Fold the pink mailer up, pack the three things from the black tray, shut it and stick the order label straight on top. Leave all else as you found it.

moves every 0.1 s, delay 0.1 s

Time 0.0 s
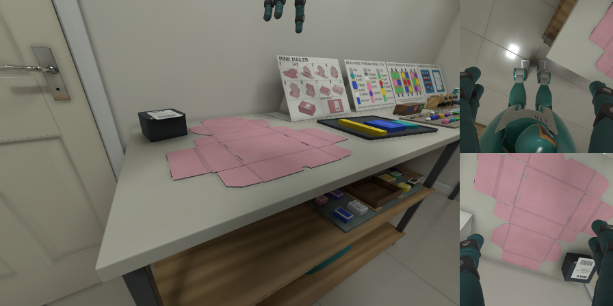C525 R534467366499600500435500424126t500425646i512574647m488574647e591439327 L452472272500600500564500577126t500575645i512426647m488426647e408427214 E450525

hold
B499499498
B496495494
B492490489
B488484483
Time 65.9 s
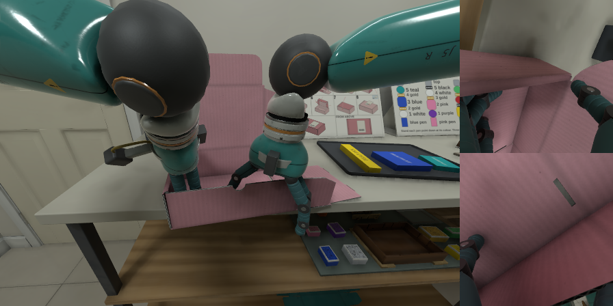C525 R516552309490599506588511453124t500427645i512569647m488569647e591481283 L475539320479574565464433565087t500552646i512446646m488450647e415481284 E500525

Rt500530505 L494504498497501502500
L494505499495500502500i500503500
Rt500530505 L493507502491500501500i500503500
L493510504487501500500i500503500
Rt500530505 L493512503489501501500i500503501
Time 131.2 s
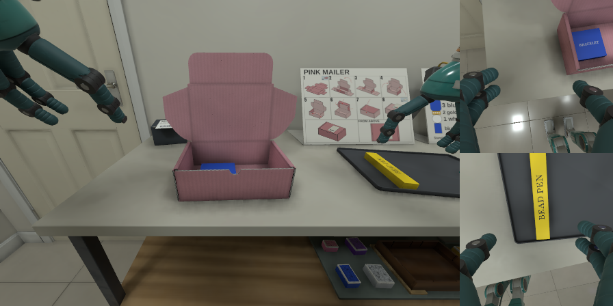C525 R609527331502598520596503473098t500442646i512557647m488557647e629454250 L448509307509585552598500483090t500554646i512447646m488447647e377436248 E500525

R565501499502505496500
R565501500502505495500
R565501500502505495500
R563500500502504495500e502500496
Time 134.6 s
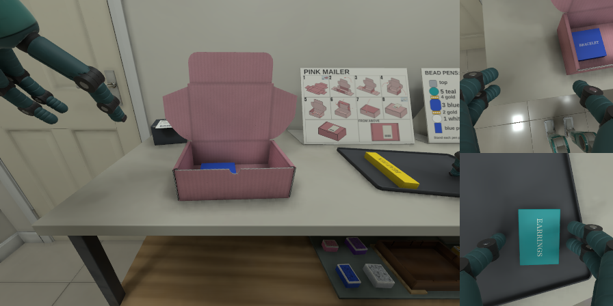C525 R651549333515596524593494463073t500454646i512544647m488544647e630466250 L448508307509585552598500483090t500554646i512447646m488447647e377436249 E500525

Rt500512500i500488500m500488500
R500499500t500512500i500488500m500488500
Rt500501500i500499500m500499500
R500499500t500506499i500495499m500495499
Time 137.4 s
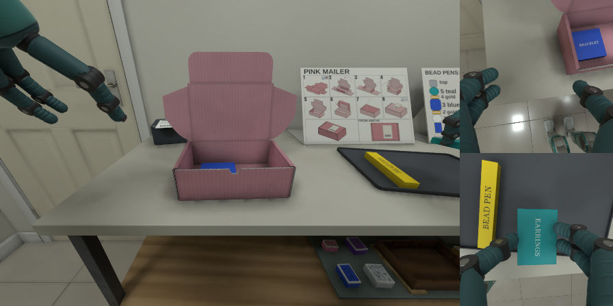C525 R615526333500597523599496513042t500470645i512528646m488531646e631454247 L448508307509585552598500483090t500554646i512447646m488447647e377436249 E500525

R439499501498474502500
R438498501499474502500
R438498501499474502500
R438498501499474502500e486501521
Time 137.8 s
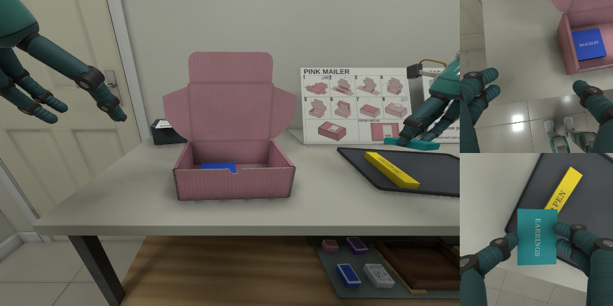C525 R591525333491598520589498546042t500470645i512528646m488531646e627455254 L448508307509585552598500483090t500554646i512447646m488447647e377436249 E500525

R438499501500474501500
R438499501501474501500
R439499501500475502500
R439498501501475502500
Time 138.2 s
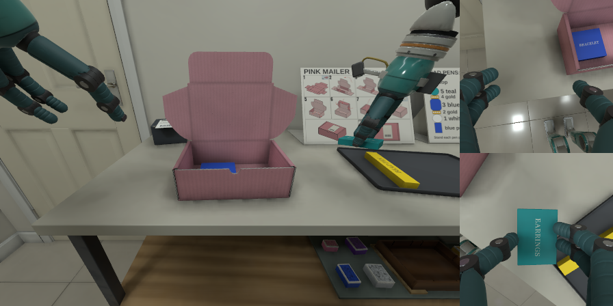C525 R564525333483597516565499576042t500470645i512528646m488531646e619457264 L448508307509585552598500483090t500554646i512447646m488447647e377436249 E500525

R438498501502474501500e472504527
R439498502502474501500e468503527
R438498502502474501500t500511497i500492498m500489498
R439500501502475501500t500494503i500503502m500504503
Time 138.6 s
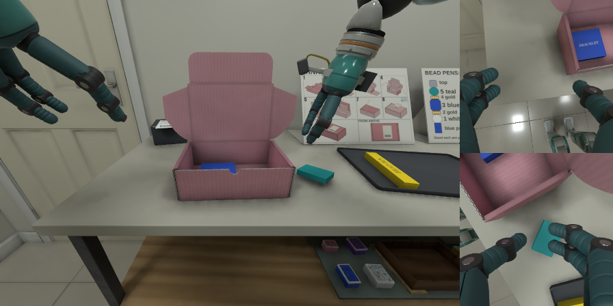C525 R533524333476597509525497597020t500482642i512520645m488519644e605460276 L448509307509585552598500483090t500554646i512447646m488447647e377436248 E500525

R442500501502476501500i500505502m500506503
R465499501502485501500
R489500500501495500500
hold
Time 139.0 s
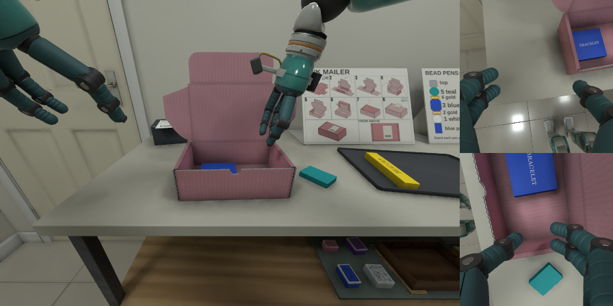C525 R521524333474596506507495600034t500474646i512525647m488525647e594462282 L448509307509585552598500483090t500554646i512447646m488447647e377436249 E500525

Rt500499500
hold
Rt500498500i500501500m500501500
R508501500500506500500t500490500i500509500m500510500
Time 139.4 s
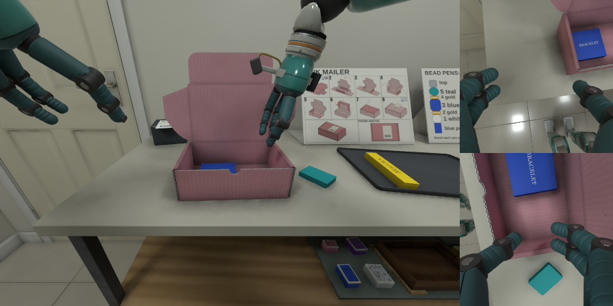C525 R521524333474596507509495600036t500473646i512526647m488526647e595462282 L448509307509585552598500483090t500554646i512447646m488447647e377436248 E500525

R520503501500515499500t500482500i500518500m500518500
R533506501500525499500t500482500i500519500m500519500
R541507501500532499500i500513500
R545508502500534499500
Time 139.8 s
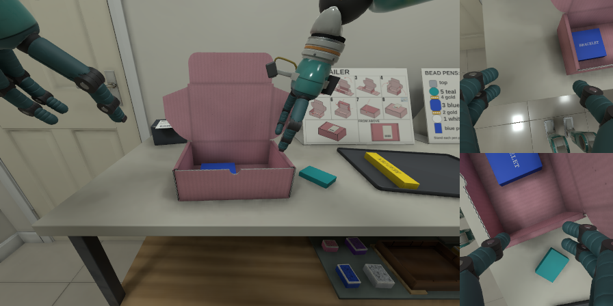C525 R536527334480597516546495588072t500455646i512544647m488544647e603460277 L448509307509585552598500483090t500554646i512447646m488447647e377436248 E500525

R545508502501535500500
R539507501502531501500
R532505501502524501500
R520503501501515501500
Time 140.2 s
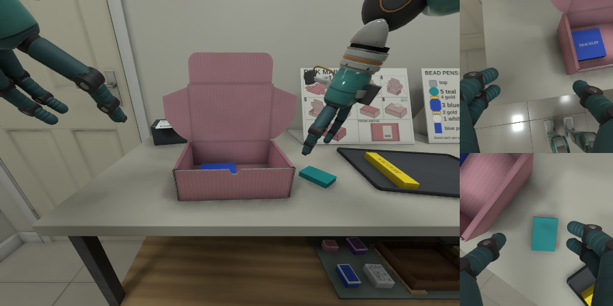C525 R552529335487596525578495562074t500454646i512545647m488545647e613460270 L448509307509585552598500483090t500554646i512447646m488447647e377436248 E500525

R508502500500506500500
hold
hold
R500512502495500497500
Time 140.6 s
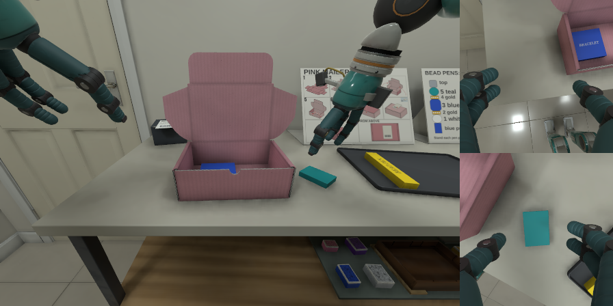C525 R553530335488596524580495560074t500454646i512545647m488545647e614460269 L448509307509585552598500483090t500554646i512447646m488447647e377436248 E500525

R501526503491500495500
R500539503490500495500e480516517
R500543502493500496500e482518514
R500534501496500497500
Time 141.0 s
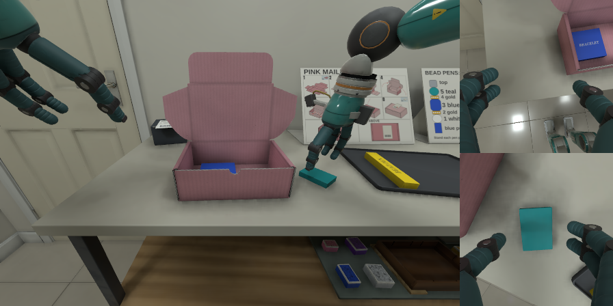C525 R553545336494599512580497561074t500454646i512545647m488545647e606466276 L448509307509585552598500483090t500554646i512447646m488447647e377436249 E500525

R501520500
R500509499
R500503499
hold
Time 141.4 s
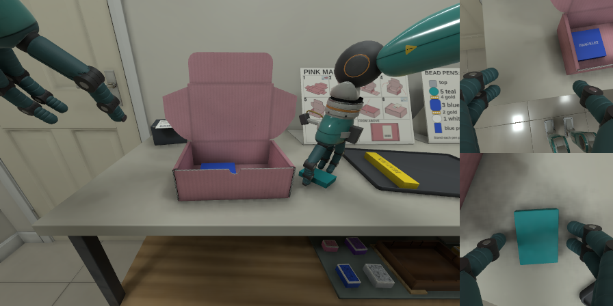C525 R553550336495599511580497561074t500454646i512545647m488545647e604469277 L448508307509585553598500483090t500554646i512447646m488447647e377436249 E500525

hold
R500500500t500504500i500496500m500496500
R500499500t500512500i500488500m500488500
hold
R500498501t500512500i500488500m500488500
Rt500511500i500489500m500488500
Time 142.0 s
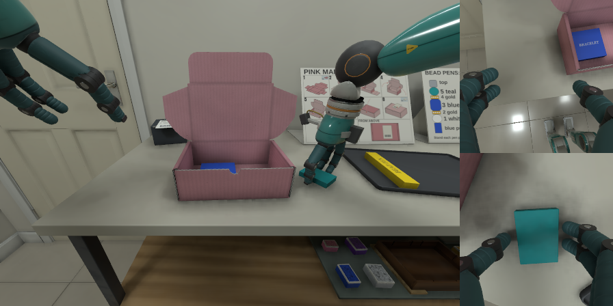C525 R553550336495599511580497560052t500465646i512534647m488534647e604469277 L448508307509585552598500483090t500554646i512447646m488447647e377436249 E500525

Rt500504499i500497499m500497499
Rt500508498i500494499m500494499
Rt500513496i500491497m500491497
Ri500490498
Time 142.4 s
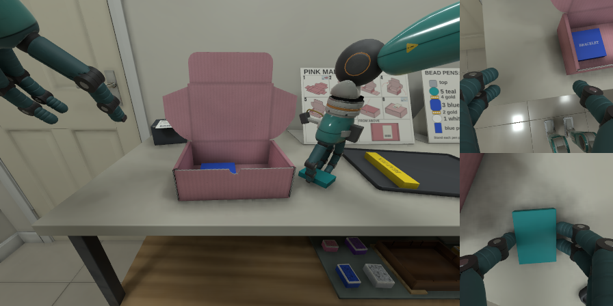C525 R553550336495599511580497560046t500468645i512531647m488531647e604469277 L448508307509585552598500483090t500554646i512447646m488447647e377436248 E500525

Rt500514497i500489498m500489498
R500499500
R500498500
R500494500t500513497
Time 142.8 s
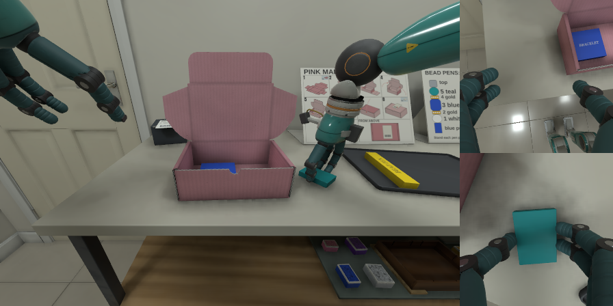C525 R553549336495599511580497560044t500469645i512530647m488531646e605468277 L448508307509585552598500483090t500554646i512447646m488447647e377436248 E500525

R500487500
R500477500
R500469500
R500466500
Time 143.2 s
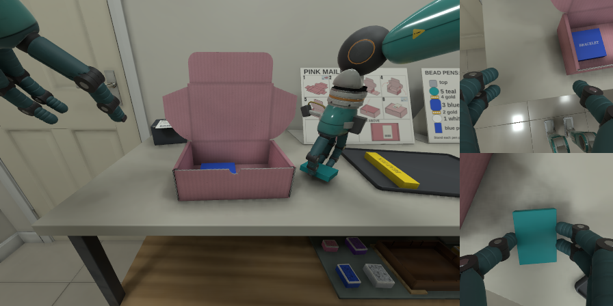C525 R553542336495599511580497561044t500469645i512530647m488531646e606464276 L448508307509585552598500483090t500554646i512447646m488447647e377436248 E500525

R499467500
R499480500
hold
hold
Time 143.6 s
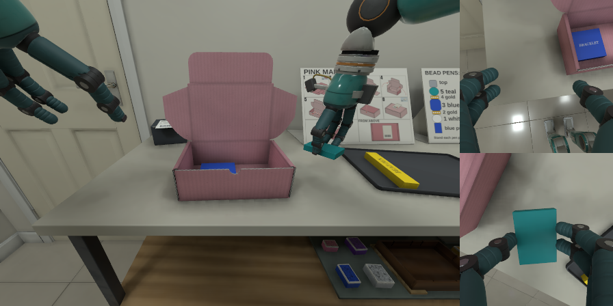C525 R553531336495599511579497561044t500469645i512530647m488531646e606460275 L448508307509585552598500483090t500554646i512447646m488447647e377436249 E500525

R500500500
R500498498500499500500
R501490489500493500500
R498481479500485500500
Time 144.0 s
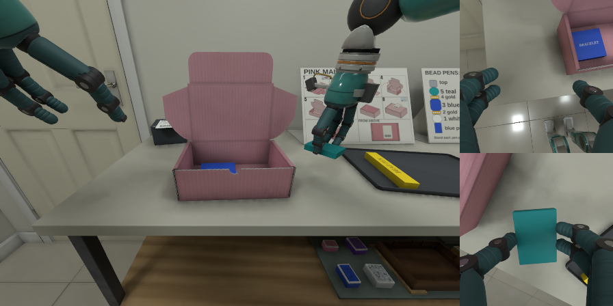C525 R553528332495599511575496566044t500469645i512530647m488531646e608459274 L448508307509585552598500483090t500554646i512447646m488447647e377436248 E500525

R485476477499477500500
R468479481499472500500
R454490495499470500500
R446499508499470500500e461503525
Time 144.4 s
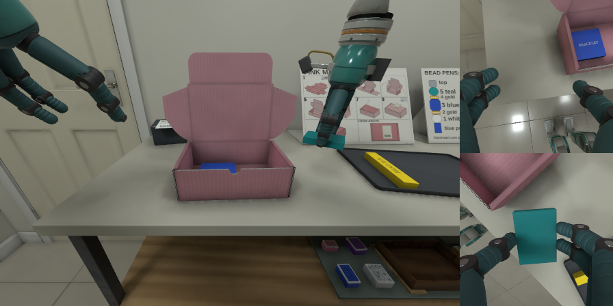C525 R538521327491599508541497591044t500469645i512530647m488531646e605456276 L448508307509585552598500483090t500554646i512447646m488447647e377436249 E500525

R443504514499470500500e453506527
R443505515500471500500e451508524
R452509512500475500500
R464510510501481501500
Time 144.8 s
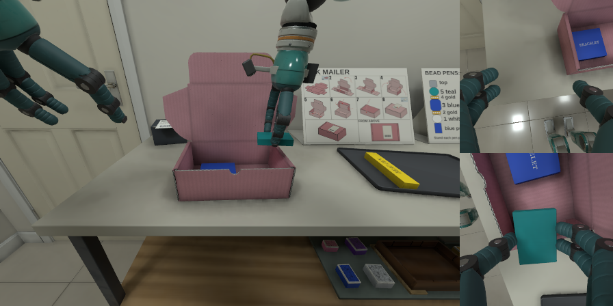C525 R516524332489599503502498600044t500469645i512530647m488531646e585459286 L448508307509585552598500483090t500554646i512447646m488447647e377436249 E500525

R480521509501489501500
R493533507
R500538506
R501536504
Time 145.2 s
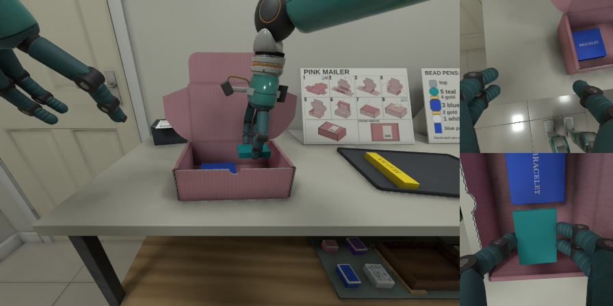C525 R512538335488599502496497600044t500469645i512530647m488531646e578467288 L448508307509585552598500483090t500554646i512447646m488447647e377436248 E500525

R501531502
R500525501
R500519500
R500514499500499500500
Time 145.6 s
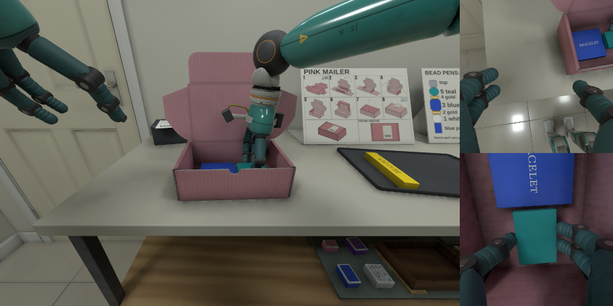C525 R512548335488599502496497600044t500469645i512530647m488531646e576473288 L448508307509585552598500483090t500554646i512447646m488447647e377436248 E500525

R500507500
hold
hold
Rt500510498i500492499m500492499
R500500500t500503500i500497500m500497500
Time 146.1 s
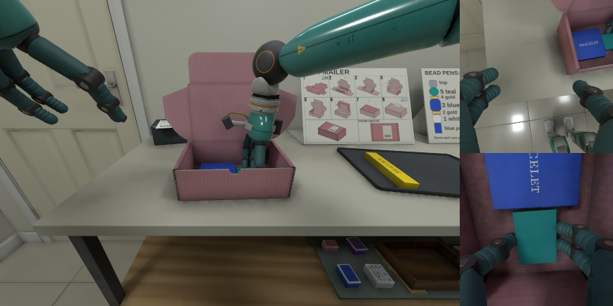C525 R512549336488599502495497600047t500467646i512532647m488532647e576474288 L448509307509585552598500483090t500554646i512447646m488447647e377436248 E500525

R500499500t500499500i500501500m500501500
Rt500498500i500502500m500502500
R500499500t500497500i500503500m500503500
R500497500t500496500i500504500m500504500
R500491500t500495500i500505500m500505500
R500484500
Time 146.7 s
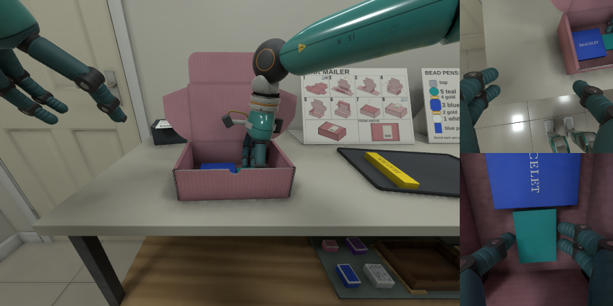C525 R512546336488599502495497600056t500463646i512536647m488536647e576473288 L448508307509585552598500483090t500554646i512447646m488447647e377436248 E500525

R500472500
R500462499m500501500
R499454493
R503456487500502500500
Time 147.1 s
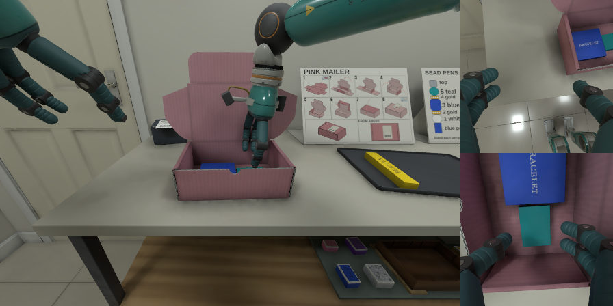C525 R512532334488599503495497600059t500461646i512537647m488537647e579465288 L448508307509585552598500483090t500554646i512447646m488447647e377436248 E500525

R518471493499510500500
R535491501497520499500
R551502506497530499500e531494488
R562503508497536499500
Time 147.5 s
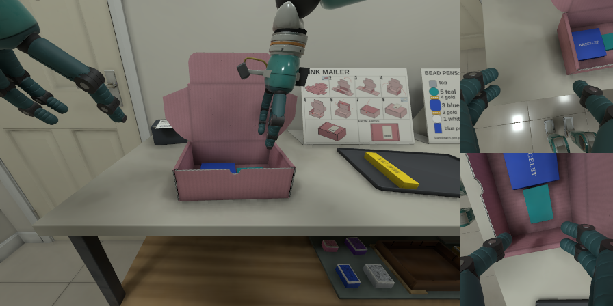C525 R526525334490599503523499597059t500461646i512537647m488537647e590460284 L448509307509585552598500483090t500554646i512447646m488447647e377436248 E500525

R566502508497538499500
R567503507496539498500
R568502508497539498500
R567502508498538498500
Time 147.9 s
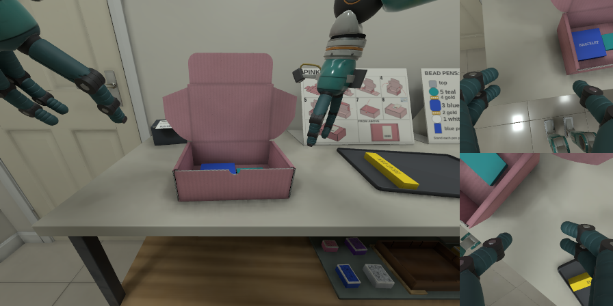C525 R555526337494600503573503568059t500461646i512537647m488537647e604459276 L448509307509585552598500483090t500554646i512447646m488447647e377436248 E500525

R567502508498538498500
R567503508497539497500
R566502508498539497500e511498491
R564502508499537497500e508498494
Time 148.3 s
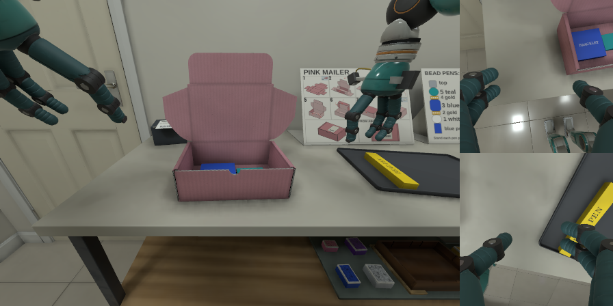C525 R585527341498600501599502516059t500461646i512537647m488537647e612458271 L448509307509585552598500483090t500554646i512447646m488447647e377436248 E500525

R555501507499531497500
R543501505499524498500
R523500503500513498500
hold
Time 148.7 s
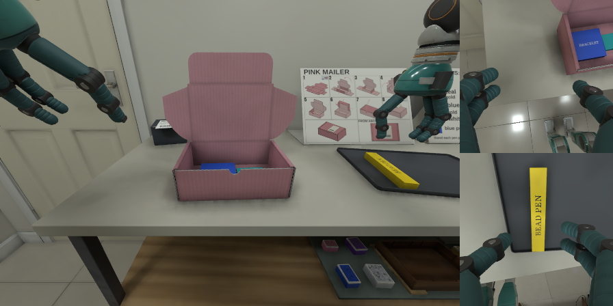C525 R603528343501600499598499480059t500461646i512537647m488537647e613459270 L448509307509585552598500483090t500554646i512447646m488447647e377436248 E500525

R500500501500501499500
R499499501500500500500
hold
R500501500
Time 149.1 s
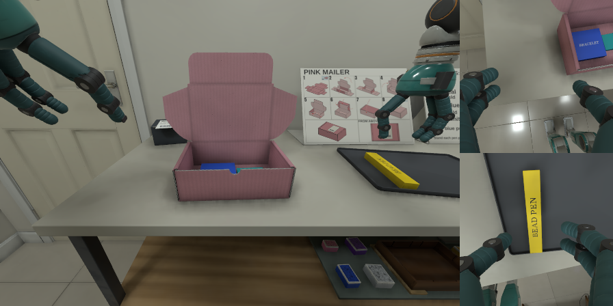C525 R603528344501600499598499479059t500461646i512537647m488537647e612459270 L448509307509585552598500483090t500554646i512447646m488447647e377436248 E500525

R499509500t500505499i500496499m500496499
R499517501t500503500i500498500m500498500
R498526502t500506499i500495499m500495499
R498531502t500500501i500500501m500500501
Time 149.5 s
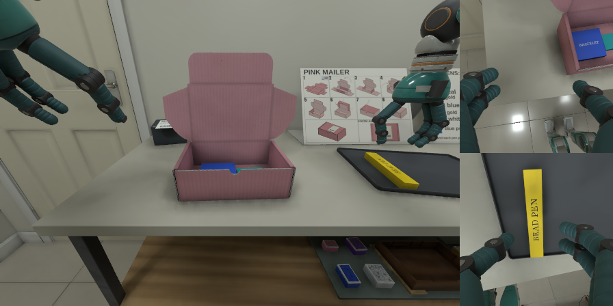C525 R603536344501600499598499479051t500466645i512534646m488534646e612462271 L448509307509585552598500483090t500554646i512447646m488447647e377436248 E500525

R498533501t500499500
R500531501i500501500
R500525500t500499500
R500517500
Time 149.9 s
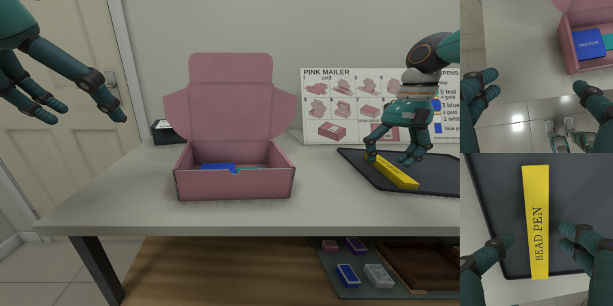C525 R603548344501600499598499479054t500464645i512535646m488535647e610469273 L448509307509585552598500483090t500554646i512447646m488447647e377436248 E500525

R500508500
hold
hold
hold
R500500500t500504500i500496500m500495499
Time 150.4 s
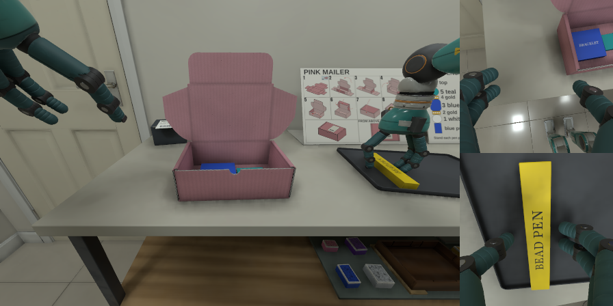C525 R603550344501600499598499479054t500464645i512535646m488535647e609470273 L448509307509585552598500483090t500554646i512447646m488447647e377436248 E500525

Rt500512500i500488500m500487499
Rt500512500
Rt500512500i500488500m500488500
Rt500511500i500489500m500489500
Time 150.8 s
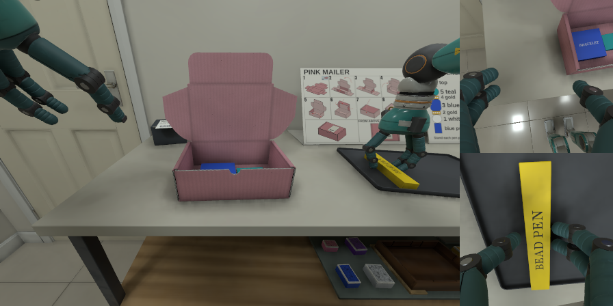C525 R603550344501600499598499479028t500477645i512522646m488522646e609470273 L448509307509585552598500483090t500554646i512447646m488447647e377436248 E500525

Rt500504499i500498500m500498500
Rt500507497i500495498m500495498
Rt500512495i500492497m500492497
Ri500490497m500491497
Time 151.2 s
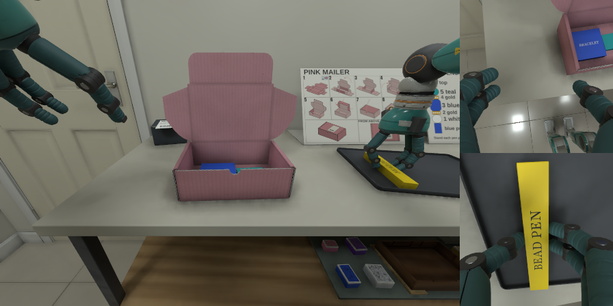C525 R603550344501600499598499479024t500480645i512521646m488520646e609470273 L448509307509585552598500483090t500554646i512447646m488447647e377436248 E500525

Rt500512496m500490497
Ri500490497
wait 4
R500499500
hold
hold
R500499500
R500494500
